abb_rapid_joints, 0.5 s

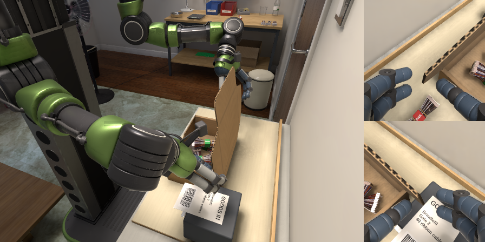R joints 15 0 95 50 -106 20, 520 -177 940, 55 43 -72, 71 -70 13, 29, tips 0 -24 145, 12 23 147, -12 22 147. L joints 16 -1 95 50 -107 19, 518 181 941, 55 -42 -72, -71 -69 -13, 28, tips 0 23 146, 12 -23 147, -12 -22 147. Torso joints 756. Base. Camera 584 -501 1333, -30 74 -60, 93 37 -2
T_ROB_R: MoveAbsJ [15.5,-0.5,94.7,50.3,-106.4,19.8], vmax, fine, tool0;
T_ROB_R: g_MoveTo 28.9;
T_ROB_R: Set_thumb [0.0,-23.7,145.3];
T_ROB_R: Set_index [11.5,23.0,146.6];
T_ROB_R: Set_middle [-11.5,21.8,147.0];
T_ROB_L: MoveAbsJ [16.0,-0.6,95.0,49.9,-107.0,19.4], vmax, fine, tool0;
T_ROB_L: g_MoveTo 28.4;
T_ROB_L: Set_thumb [0.0,22.8,145.8];
T_ROB_L: Set_index [11.5,-23.2,146.7];
T_ROB_L: Set_middle [-11.5,-22.3,147.0];
Set_torso [756.1];
Set_base [0.0,0.0,0.0];

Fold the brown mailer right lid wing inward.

T_ROB_R: MoveAbsJ [11.9,-1.1,95.2,50.6,-103.6,22.2], vmax, fine, tool0;
T_ROB_R: g_MoveTo 20.7;
T_ROB_R: Set_thumb [0.0,-21.4,146.0];
T_ROB_R: Set_index [11.5,20.4,146.7];
T_ROB_R: Set_middle [-11.5,19.7,146.8];
T_ROB_L: MoveAbsJ [12.3,-1.3,95.6,50.2,-104.2,21.9], vmax, fine, tool0;
T_ROB_L: g_MoveTo 23.3;
T_ROB_L: Set_thumb [0.0,21.0,144.9];
T_ROB_L: Set_index [11.5,-19.6,145.6];
T_ROB_L: Set_middle [-11.5,-18.7,145.9];
Set_base [0.0,-0.1,0.0];
